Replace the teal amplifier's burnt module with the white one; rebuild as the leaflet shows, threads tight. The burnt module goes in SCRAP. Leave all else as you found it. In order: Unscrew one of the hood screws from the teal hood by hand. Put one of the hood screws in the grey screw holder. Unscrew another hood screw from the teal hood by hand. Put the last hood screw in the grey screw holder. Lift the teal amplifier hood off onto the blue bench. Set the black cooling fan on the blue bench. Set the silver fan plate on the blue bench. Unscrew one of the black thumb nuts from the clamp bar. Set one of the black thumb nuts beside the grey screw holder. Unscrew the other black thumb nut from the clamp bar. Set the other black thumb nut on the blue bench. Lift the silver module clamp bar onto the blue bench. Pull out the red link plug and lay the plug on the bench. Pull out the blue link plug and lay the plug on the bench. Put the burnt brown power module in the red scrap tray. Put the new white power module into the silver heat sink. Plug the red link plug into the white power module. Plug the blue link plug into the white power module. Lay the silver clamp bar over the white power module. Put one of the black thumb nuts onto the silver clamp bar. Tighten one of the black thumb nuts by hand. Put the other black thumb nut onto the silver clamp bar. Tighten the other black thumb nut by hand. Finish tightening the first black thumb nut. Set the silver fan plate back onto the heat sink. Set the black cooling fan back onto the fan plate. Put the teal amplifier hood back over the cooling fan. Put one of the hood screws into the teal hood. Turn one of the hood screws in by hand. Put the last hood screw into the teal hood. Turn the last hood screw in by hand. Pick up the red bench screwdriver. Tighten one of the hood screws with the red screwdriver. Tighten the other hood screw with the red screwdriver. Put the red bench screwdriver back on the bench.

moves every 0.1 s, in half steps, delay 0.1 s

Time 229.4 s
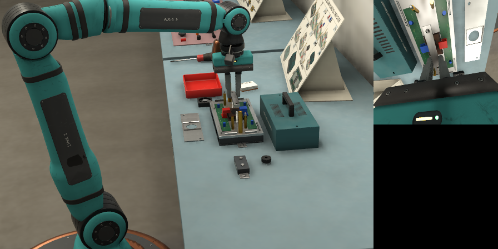C526 R522678653500600500400500493015

R458492422
R448516405
R443532396
R440538393
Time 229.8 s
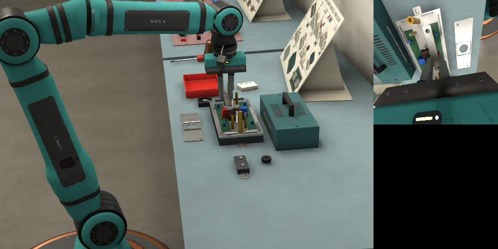C526 R515677640500600501400500493015

R441542391
R440544393
R444546399
R449548408
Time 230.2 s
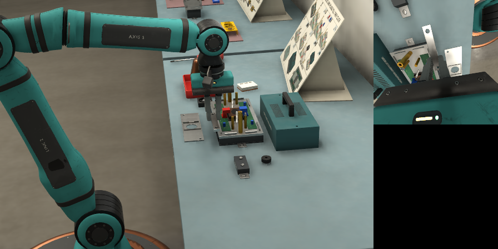C526 R505684622500600501400500493015

R461554426
R471560446
R482558470
R493548486
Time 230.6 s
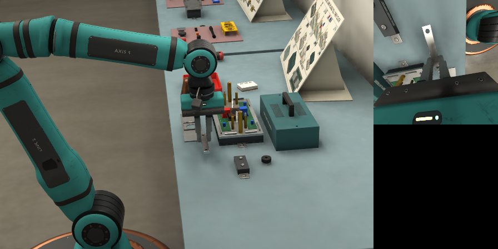C526 R499694610500600501400500493015

R497532497
R498518499
R498508499
R498502499500500500515
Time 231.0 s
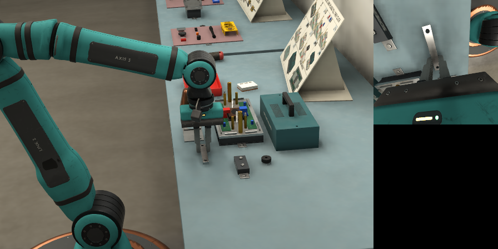C526 R498700609500600500400500493015

hold
hold
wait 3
R500474500
R500450500
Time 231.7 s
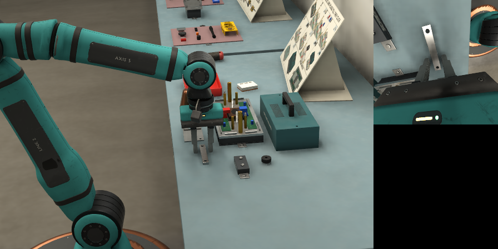C526 R498700609500600500400500493030

R504428511
R509424524500500500504
R524428550
R536436573
